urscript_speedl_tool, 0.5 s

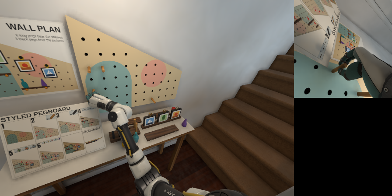R -275 339 538, -48 -2 88, -85 -25 -47, 6, tips 15 37 124, 24 59 125, 6 57 125, -10 43 56, -22 41 51. Base. Head -40 26. Camera 647, 4 52 85, 100 -8 0

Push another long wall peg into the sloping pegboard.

speedl(in_tool([-0.001, -0.002, 0.045, 0.00, 0.00, 0.00]), a=5)
rq_move(255)
set_thumb([0.000, 0.000, 0.000])
set_index([0.000, 0.000, 0.000])
set_middle([0.000, 0.000, 0.000])
set_ring([0.000, 0.000, 0.000])
set_little([0.000, 0.000, 0.000])
set_base([0.000, 0.000, 0.000])
set_head([0.00, 0.00])
